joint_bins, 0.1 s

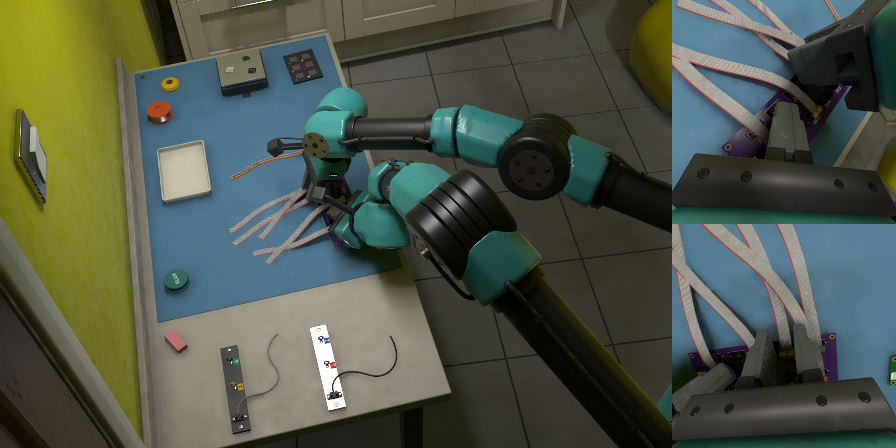R joints -15 80 31 -6 58 138, 877 -1 33, 20 30 -93, 84 -54 0, 22. L joints -16 62 81 50 -22 140, 800 18 26, 80 -14 -59, 4 -96 27, 0. Camera 83 719 1247, 45 -44 -78, -76 -64 -8

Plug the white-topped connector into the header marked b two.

128 128 127 128 129 128 59 128 128 128 128 128 128 1
